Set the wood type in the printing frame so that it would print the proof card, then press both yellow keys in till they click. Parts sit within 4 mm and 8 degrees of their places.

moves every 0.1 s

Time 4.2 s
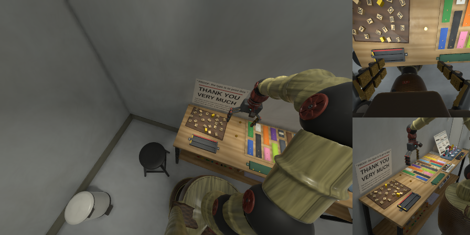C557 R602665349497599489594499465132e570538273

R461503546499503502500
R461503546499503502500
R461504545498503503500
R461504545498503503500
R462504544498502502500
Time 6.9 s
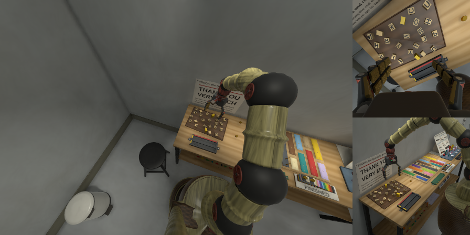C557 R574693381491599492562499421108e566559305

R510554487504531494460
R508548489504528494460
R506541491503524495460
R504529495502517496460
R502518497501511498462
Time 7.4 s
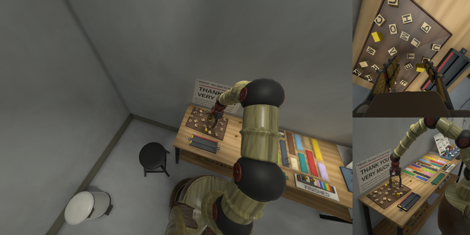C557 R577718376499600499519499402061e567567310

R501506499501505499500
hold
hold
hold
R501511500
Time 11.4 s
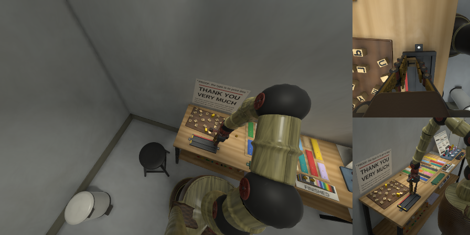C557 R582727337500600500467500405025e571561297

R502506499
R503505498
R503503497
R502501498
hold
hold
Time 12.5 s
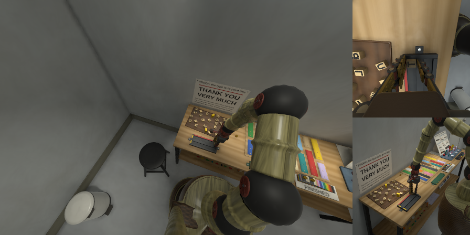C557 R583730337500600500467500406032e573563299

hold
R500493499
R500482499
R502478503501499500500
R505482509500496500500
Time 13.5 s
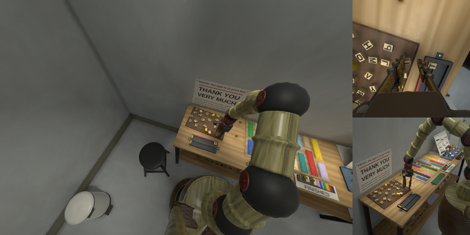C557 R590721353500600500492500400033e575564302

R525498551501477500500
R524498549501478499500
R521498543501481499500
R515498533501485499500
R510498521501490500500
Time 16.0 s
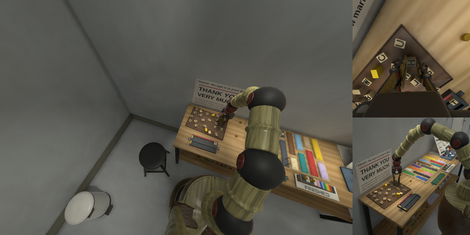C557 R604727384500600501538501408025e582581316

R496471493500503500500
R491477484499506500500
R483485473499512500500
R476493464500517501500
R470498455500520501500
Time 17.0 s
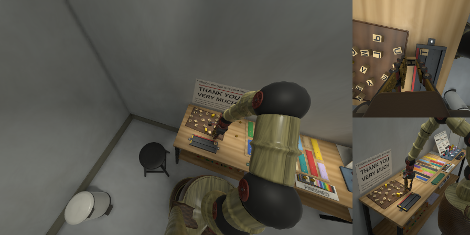C557 R580719348500600501480501402025e568558297

R483505472499513501500
R490510483500508501500
R496508492
Re500502509
hold
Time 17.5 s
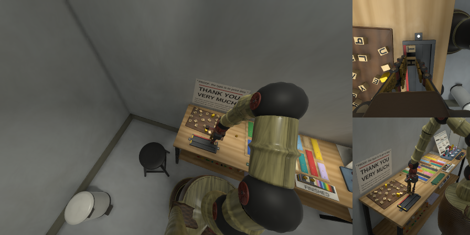C557 R575723340500600501467501406025e566558296

R500498499500500500500
R500498498
hold
R501500499
R501506499
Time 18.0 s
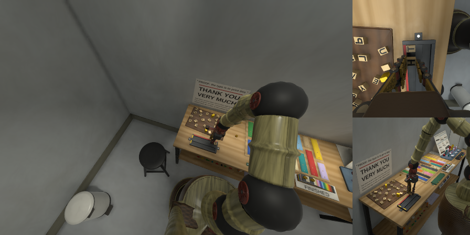C557 R575723340500600501467501406025e566558296

R500511499499500500500
R500512498
R501509499
R501507499
R500506499501500500500
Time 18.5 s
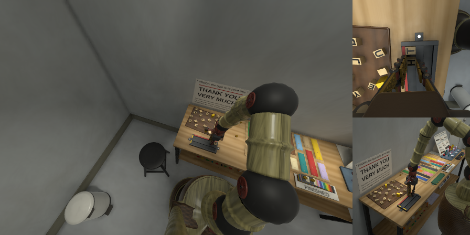C557 R575729339500600500467500406025e567562300

hold
hold
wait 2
R501499499500500500510
R501499499500500500508
hold
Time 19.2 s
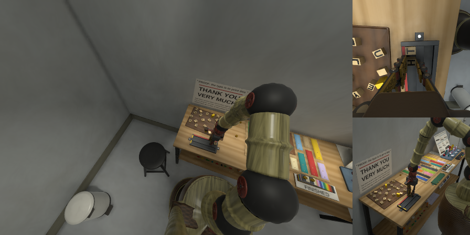C557 R575730340500600500467500406027e567563301

hold
hold
hold
R500493498
R500483498
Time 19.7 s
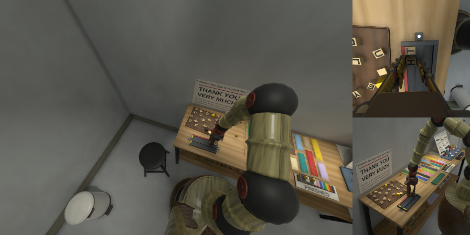C557 R574728339500600500467500406033e567562300

R498478502
R493482508500501500500
R486488519500502500500
R477494529499503500500
R469497539500504500500
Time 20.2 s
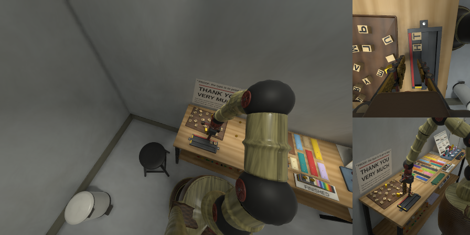C557 R566721350501600500464500407033e562559300

R464498544500505500500
R463498546500505501500
R463498547501505501500
R463498546501505501500
R462498547501505501500
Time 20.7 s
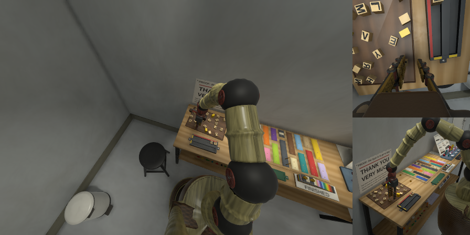C557 R548721372501600499456500410033e550567310

R464498544501504501500
R468498539501504501500
R476498530501503501500
R485498519501502501500
R492498509
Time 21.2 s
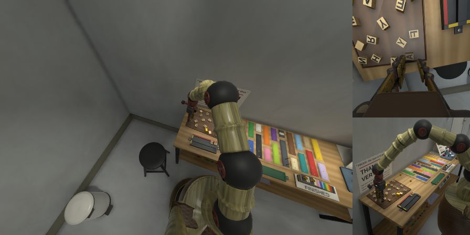C557 R533721391500600499450499413033e543576318

hold
R500498500
hold
hold
R502507500501500500500
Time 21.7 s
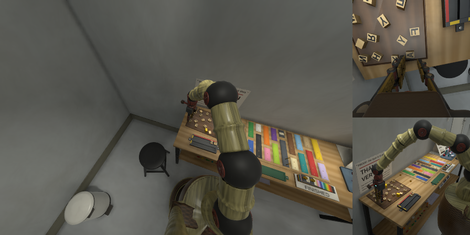C557 R532722392500600500450500413033e542577319

R503516500
R502520499
R501516500501500500483
R501509499
R501502498
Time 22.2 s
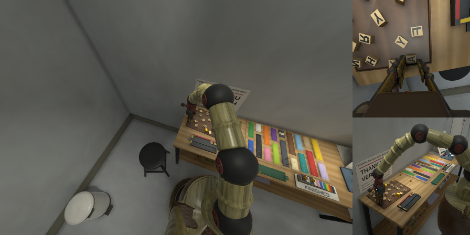C557 R533730392500600500450500413033e542582322

hold
hold
hold
R500499500
hold
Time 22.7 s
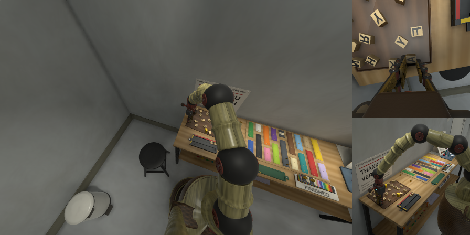C557 R533730393500600501450501413025e542582322

hold
hold
R501486498
R501475497
R505470493500499500500
R510476485
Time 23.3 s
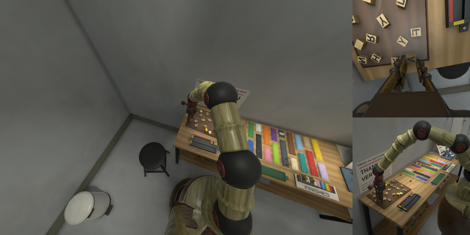C557 R533723391500600501451501413025e543576318

R517485476499498500500
R523493466499496500500
R528497458499495500500
R530497455500495500500
R531498453499496500500
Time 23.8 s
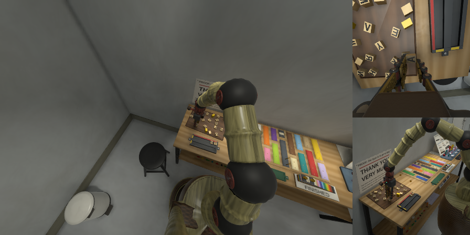C557 R546719374500600501457501410025e549566309

R532499452499496499500
R532499453499495499500
R531498454499495500500
R528498458499496500500
R524500464499496499500
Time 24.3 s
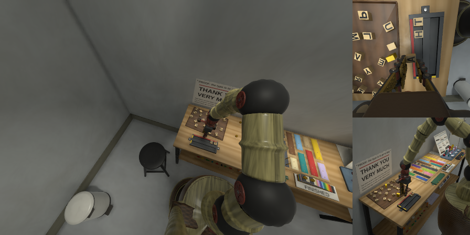C557 R561719352499600501464500407025e559558298

R517505474499497499500
R510509485
R505507493
R502502497
hold
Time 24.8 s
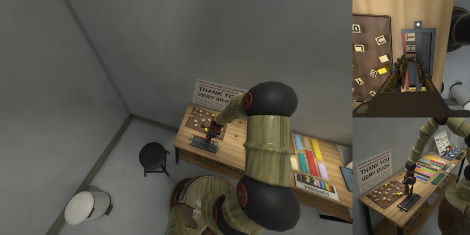C557 R567722342500600500467500406025e561558297

hold
hold
R501506499
R501512500501499500500
R501513499
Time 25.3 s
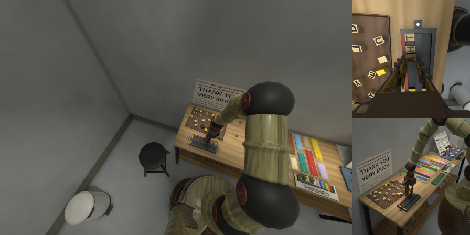C557 R567724342500600500467500406025e562560299

R501509499
R501506498
R502504498
R505502498
R507500497
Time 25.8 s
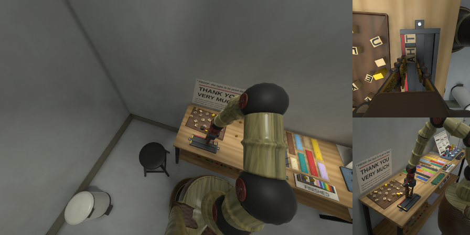C557 R568729342500600501468501405025e563563301

R508499496
R507499496
R505499497
R503499498
hold
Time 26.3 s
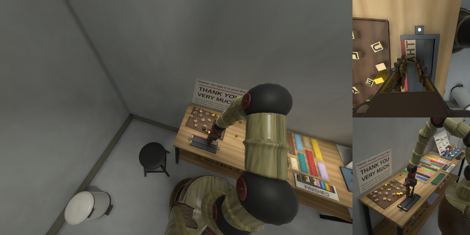C557 R571729341500600501468501405025e564563301

R501499499
hold
hold
R501499499500500500510
R501499499500500500508
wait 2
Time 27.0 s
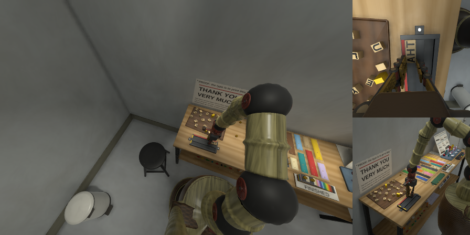C557 R571730341500600500467500405029e565563301

hold
hold
R500492499
R500482499
R500478503500501500500
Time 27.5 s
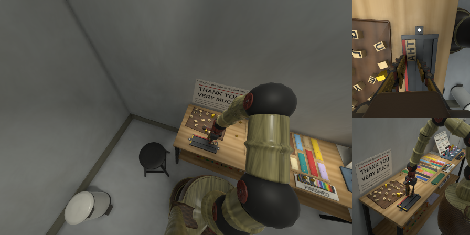C557 R571726341500600501468501405033e564561299

R498483511500502500500
R495490524499504500500
R491494541500506500500
R488497553500507500500
R486498560500509501500
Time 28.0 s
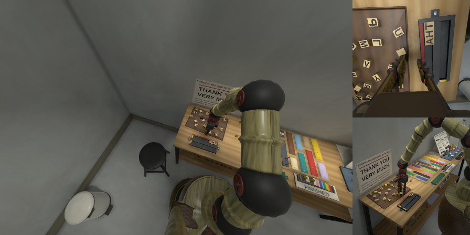C557 R566722361500600500458500409033e561563304

R486498563501510501500
R486497564501509500500
R485498564501509500500
R485498565502510500500
R485498564502510500500
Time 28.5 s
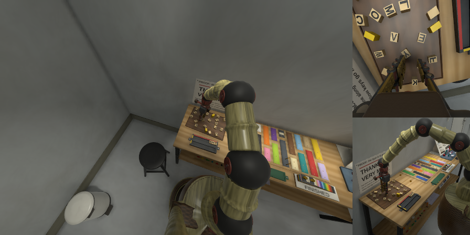C557 R558721397501600499442500419033e556577319

R486498564502510501500
R487498560501509501500
R488498554501508500500
R490498542502506500500
R494498526503504500500
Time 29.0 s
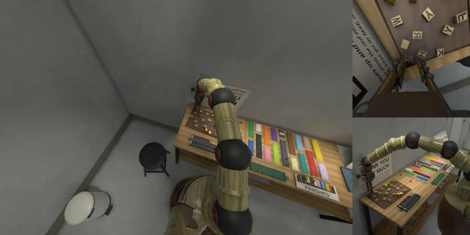C557 R551722424500600499431500428033e552597332

R498498513504502500500
hold
hold
R500498499
hold
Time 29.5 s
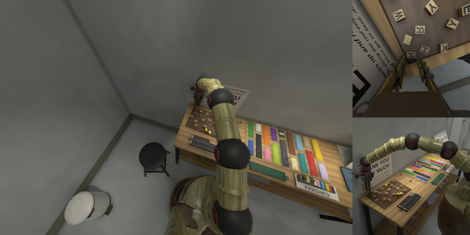C557 R550721427500600502430502429033e552599334

hold
R501507498500500500500
R501515498
R501519498
R501516498500500500483
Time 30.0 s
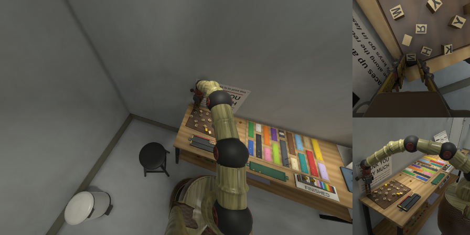C557 R550728427500600502430501429033e552603335

R501509498
R501503498
hold
hold
R500498499
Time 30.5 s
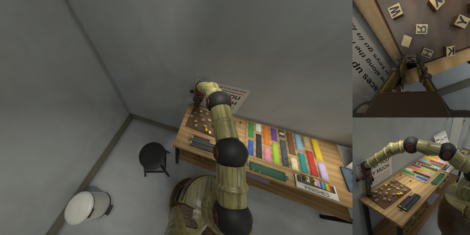C557 R551730427501600502430502429025e552605336

hold
hold
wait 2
R501486499
R501474497
R502470491500499500500
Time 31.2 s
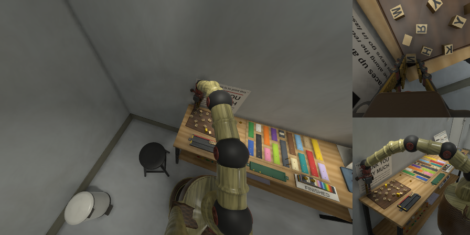C557 R551727427501600502430502429025e552601334

R504476480499497500500
R506485466500495500500
R508492453500493500500
R511497442499492500500
R512497437499491500500
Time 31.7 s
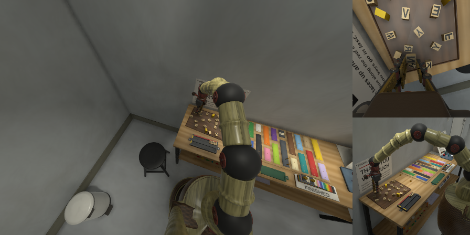C557 R554719407501600503438503422025e554582323

R512498435499491500500
R511498435499490500500
R511499435498490500500
R511499435498491500500
R512499435499491500500
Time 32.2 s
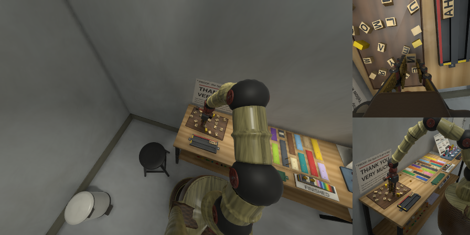C557 R560719373500600503453502412025e557566308

R512498436499490500500
R510498441499491500500
R508499450499493500500
R506505465498495500500
R504510479499497500500
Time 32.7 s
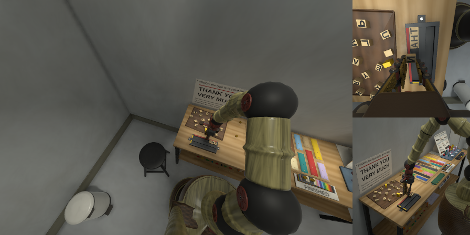C557 R564719347499600503465502406025e560558296

R502508490
R502502497
hold
hold
R500505499
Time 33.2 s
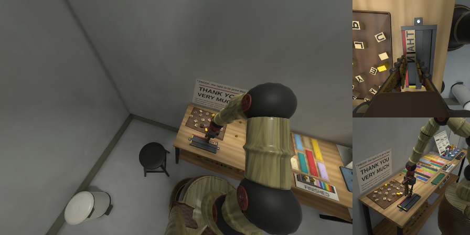C557 R565722343499600502467502406025e561559296

R500512499500500499500
R500513499
R501509500
R502506498
R503505497
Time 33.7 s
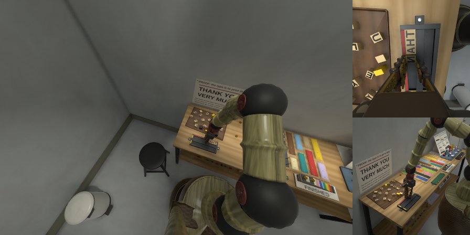C557 R565728343500600502467502406025e561563300

R503502498
R502501498
hold
R501499499
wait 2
R501499499500500500510
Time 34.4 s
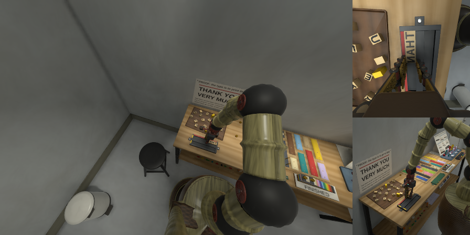C557 R566730343500600502467502406025e561564301

R501499499500500500508
hold
hold
hold
hold
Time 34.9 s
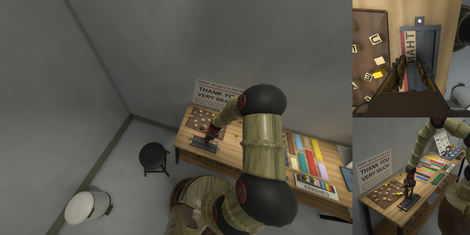C557 R566730343500600502467502406033e561564301

R501493498
R501483499499500500500
R499478504499498500500
R496482510499493500500
R491488521499487500500
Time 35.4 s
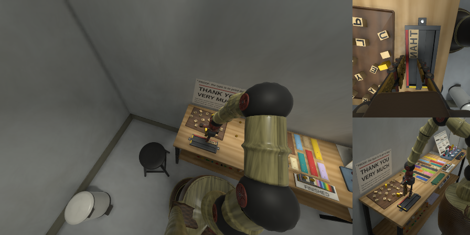C557 R565722346500600501474501403033e560560298

R486493536499479500500
R482497547500473500500
R479498554500469500500
R478498556500467500500
R477498557501466500500
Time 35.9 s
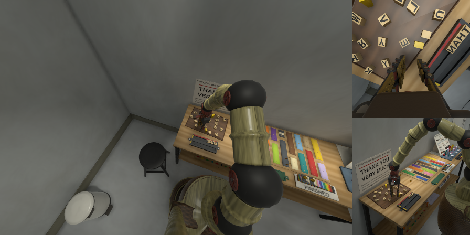C557 R554721373501600499528499404033e554567309

R477498556501466501500
R478498556501466501500
R479498554501468500500
R481499548501472500500
R485498537501478501500
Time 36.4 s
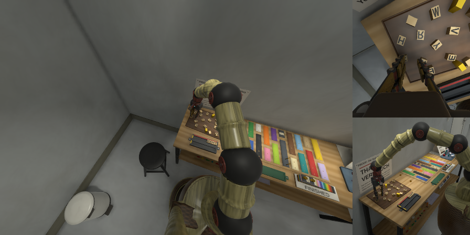C557 R542722401501600499576499436033e548581322

R491498523502486501500
R496497511502493500500
R499498503501497500500
hold
hold
hold
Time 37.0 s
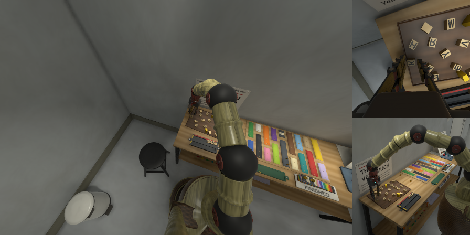C557 R540721407500600500583500444033e546585325

R501507499
R501515499501501501500
R501519499
R501516499500500501483
R501510498
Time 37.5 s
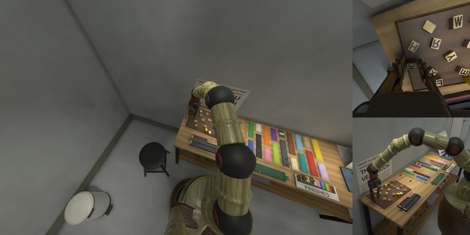C557 R540728407500600500582501443033e547590327

R501503499
hold
hold
hold
hold
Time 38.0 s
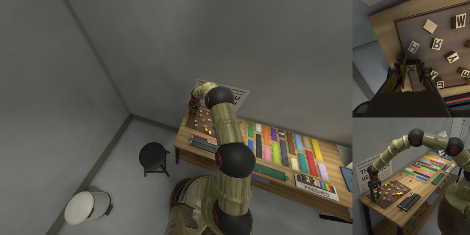C557 R541730407499600500582501443025e547591328

hold
hold
R501486498
R501474497500499500500
R503470492500494500500
R506476482500487500500
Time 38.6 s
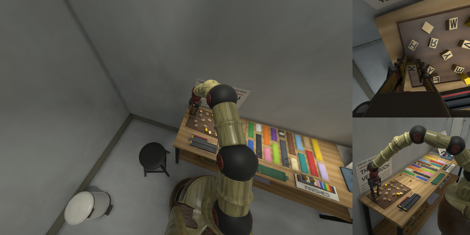C557 R541723405499600501585501447025e547584324

R510485470500476500500
R513492459500466499500
R516497449500459499500
R518498444500455499500
R518498442499453499500
